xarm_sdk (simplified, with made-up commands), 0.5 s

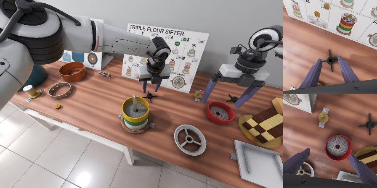R 464 -328 901, -8 1 -100, -14 -99 0, 128. L 567 -26 862, 25 5 -97, 20 -98 0, 52. Base. Camera 149 3 1287, 67 3 -74, 4 -100 0
right.set_servo_cartesian([464.4, -327.9, 900.8, -180.0, 4.9, -7.8])
right.set_gripper_position(850)
left.set_servo_cartesian([567.1, -25.6, 862.0, 180.0, -14.6, 11.3])
left.set_gripper_position(343)
base.move(0.0, 0.0, 0.0)

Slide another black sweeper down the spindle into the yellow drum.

right.set_servo_cartesian([464.3, -362.0, 867.7, -180.3, 0.2, -2.2])
left.set_servo_cartesian([567.1, -25.7, 860.7, 180.1, -14.8, 11.3])
